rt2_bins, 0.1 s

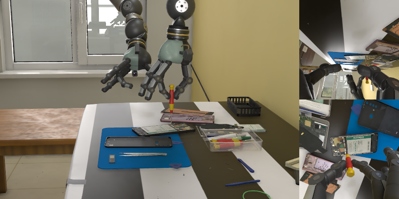R 435 102 802, -8 -2 -100, -94 -32 9, 6, tips 0 -13 144, 23 78 145, 0 11 146, -23 78 145. L 347 263 786, 0 -71 -70, 100 0 0, 29, tips 0 25 129, 23 -102 129, 0 -22 131, -23 -103 129. Base. Camera 307 -1061 1051, 6 97 -22, 100 -6 0

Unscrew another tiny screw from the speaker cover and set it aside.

0 128 128 128 128 128 128 255 128 128 128 128 128 128 128 128 128 128 128 128 128 128 128 128 128 128 196 128 128 128 128 128 128 128 128 128 128 128 128 128 128 128
